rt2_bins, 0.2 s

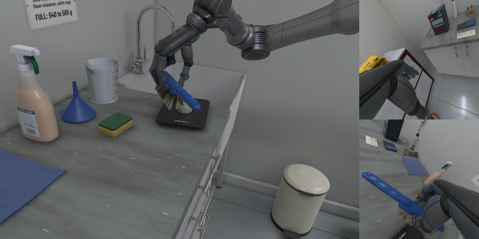R 611 -494 175, -1 -1 -100, 100 -7 -1, 31, tips 18 31 148, 28 80 149, 7 80 148, -12 52 66, -26 50 61. L 689 494 241, 0 0 -100, -100 0 0, 114, tips 18 13 147, 25 -124 148, 5 -124 149, -15 -125 145, -33 -123 122. Camera 912 176 468, -39 -78 -49, -91 42 5

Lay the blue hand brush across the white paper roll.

0 104 103 128 128 129 150 220 128 128 128 128 128 128 128 128 128 128 128 128 128 128 128 128 128 128 128 128 128 0 128 128 128 128 128 128 128 128 128 128 128 128 128 128 128
